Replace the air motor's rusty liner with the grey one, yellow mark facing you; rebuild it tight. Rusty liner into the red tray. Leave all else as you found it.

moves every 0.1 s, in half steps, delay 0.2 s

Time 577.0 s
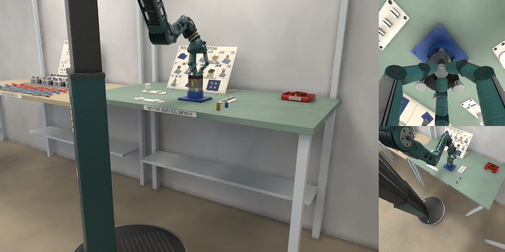C515 R510539663500600500403500524016t500483651i513508651m486508651e470493606

hold
hold
R502496499501494502500t500506498i490494495m511494495
R502494499501480502500t500502499i497498498m504498498
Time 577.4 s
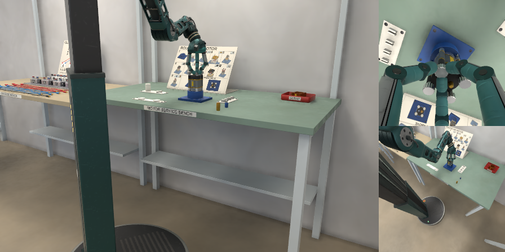C515 R510539663501600500417501556016t500483651i513508651m486508651e472489611

R502496499500440500500t500499500i501500500m499500500
R500496500500400500500t500499500
R499500498500380500500
R499504498500376500500
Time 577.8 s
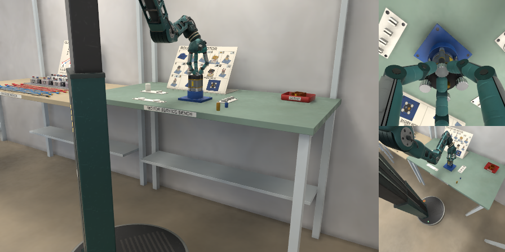C515 R510538663500600500408500540018t500482651i515509652m485509652e471491609

R499504498502374499500
R502502499502382499500t500497501i499500501m498501501
R503500501502426499500t500505499i493496497m508496497
Rt500513494i483490490m518490490
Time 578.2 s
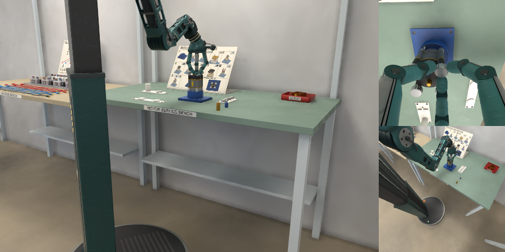C515 R510538663500600500416500447020t500481651i515509652m484509652e469499597

R500500500500502500500t500519490i476486483m525486483
R500500500500516500500
R500500500501554502500m523487484
R499500498501596502500t500515492
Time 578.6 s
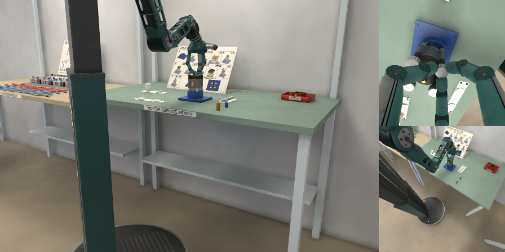C515 R510539663500600500427500431015t500484650i514508651m486508651e470500594

R500500500500622500500
R500500500499628498500i478487485
R500498500499628498500
R500498500498620501500
